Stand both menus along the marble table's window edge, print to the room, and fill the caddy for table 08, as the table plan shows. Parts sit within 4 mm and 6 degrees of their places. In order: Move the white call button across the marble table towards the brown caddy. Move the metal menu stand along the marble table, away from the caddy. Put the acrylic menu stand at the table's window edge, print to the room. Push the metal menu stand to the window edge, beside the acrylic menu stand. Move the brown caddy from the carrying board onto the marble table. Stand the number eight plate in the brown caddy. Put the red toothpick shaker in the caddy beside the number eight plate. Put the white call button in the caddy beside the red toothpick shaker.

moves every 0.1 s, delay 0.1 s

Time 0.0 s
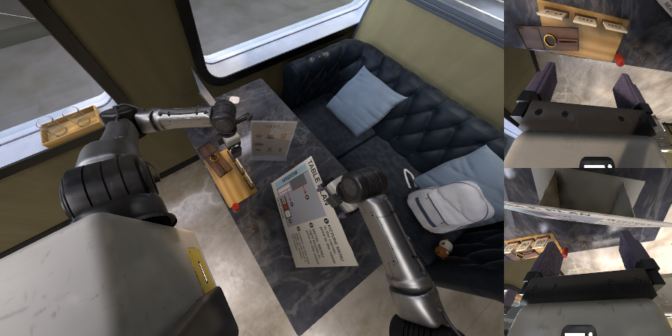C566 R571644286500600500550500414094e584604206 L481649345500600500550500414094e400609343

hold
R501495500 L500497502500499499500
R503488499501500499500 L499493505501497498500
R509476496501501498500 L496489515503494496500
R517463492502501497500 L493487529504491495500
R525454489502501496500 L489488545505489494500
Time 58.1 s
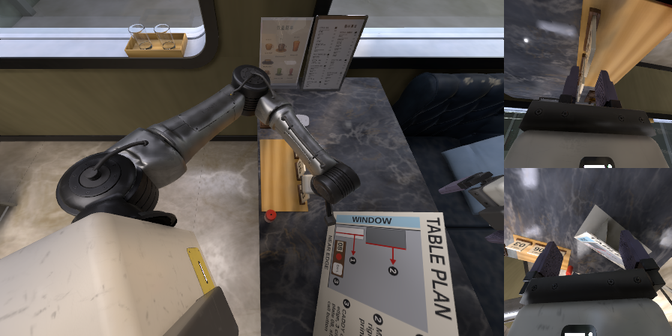C566 R612586267521597510544500410094e598565184 L551636298500595530400500501030e501583348

hold
L501507500
L501515500
L500523500
L500525500500500499470
L500522500
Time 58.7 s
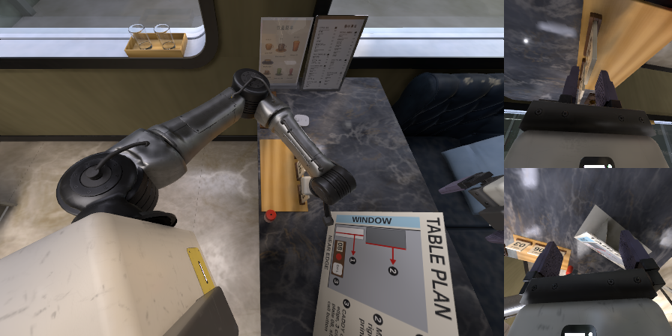C566 R612586267521597510544500410094e598565184 L551641298500596530400500501030e500586348

L500515500
L500508500
L500502500
hold
hold
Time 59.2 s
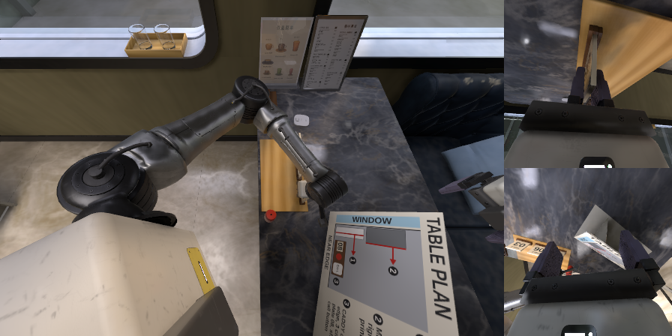C566 R612586267521597510544500410094e598565184 L551648298501595530400501501010e500590347

hold
hold
L500494500
L499487501
L491484505
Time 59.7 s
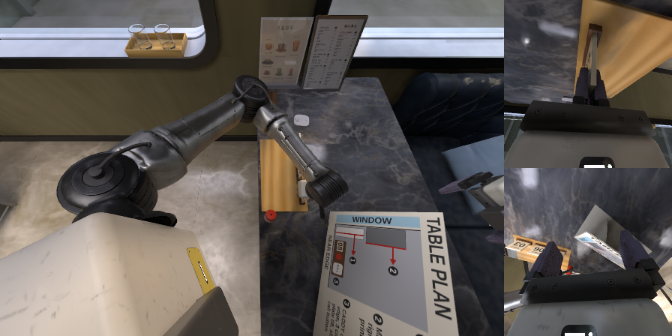C566 R612586267521597510544500410094e598565184 L551647298501596530400501501005e500589347

L481485513500500501500
L471489529
L466493545
L468496557
L473496563500500500500
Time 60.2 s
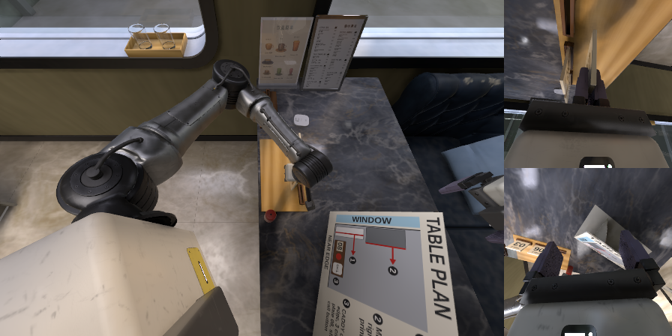C566 R612586267521597510544500410094e598565184 L539641312501596529400500501005e487584356

L480496566e445483519
L485496568
L489496569
L491496569
L494496569
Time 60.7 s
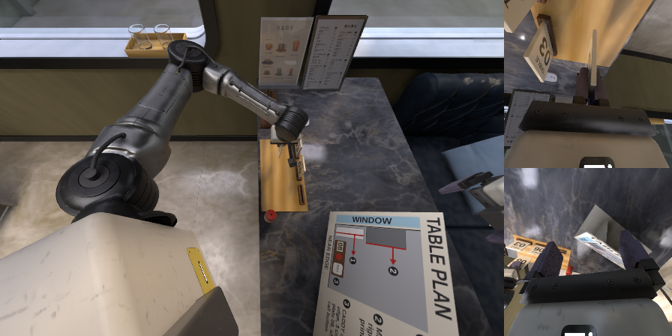C566 R612586267521597510544500410094e598565184 L530639347500596529400500501005e459577366

L496496569
L497496569
L498496569e493494501
L499497569e499495500
L499497570e506497500
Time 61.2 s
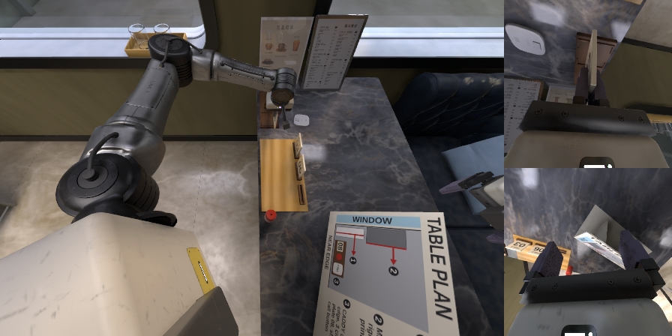C566 R612585267521597510544500410094e598565184 L528637383500596529400500501005e449574367

L499498570
L498500568501501500500
L497500564
L496503558
L495508546
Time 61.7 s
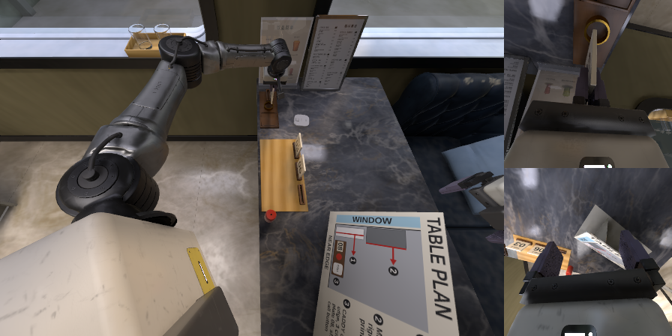C566 R612585267521597510544500410094e598565184 L527637418500596529400500502005e455575366

L495512534
L497513519
L499512507
L501508501
hold
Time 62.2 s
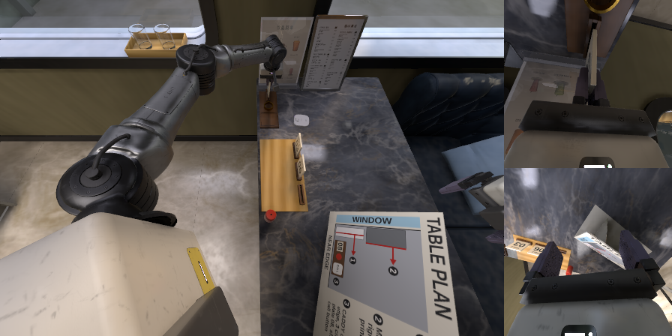C566 R612585267521597510544500410094e598565184 L525642431500595530400500502005e464579365

hold
hold
L500500499
hold
L500501500
L500502499
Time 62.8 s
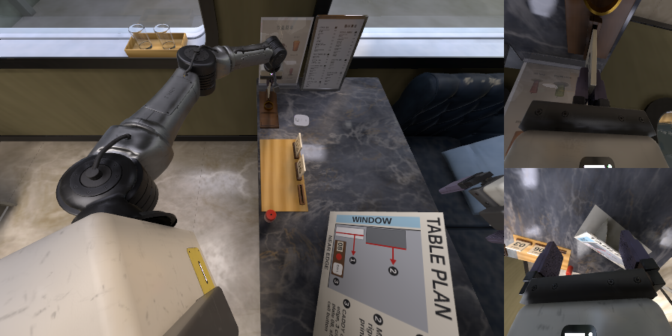C566 R612585267521597510544500410094e598565184 L525642431500595530400500502005e465580364

L500504499
L499505499
L500505500
L500505500
L501506500
